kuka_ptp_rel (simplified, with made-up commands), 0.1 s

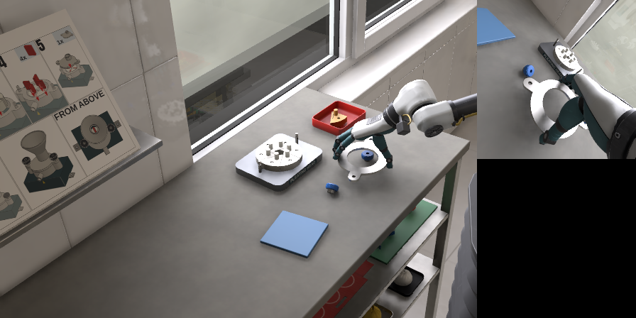R joints -29 57 118 23 -42 40, 371 -404 42, 8 1 -100, 100 -5 8, 96, tips 15 -21 118, 22 116 119, 4 116 120, -13 113 118, -28 103 103. Torso joints 448. Base. Camera 272 897 972, 26 -78 -57, -96 -26 -8

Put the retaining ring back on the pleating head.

PTP_REL {A1 6.23, A2 -3.71, A3 -0.84, A4 1.99, A5 -5.62, A6 -3.81}
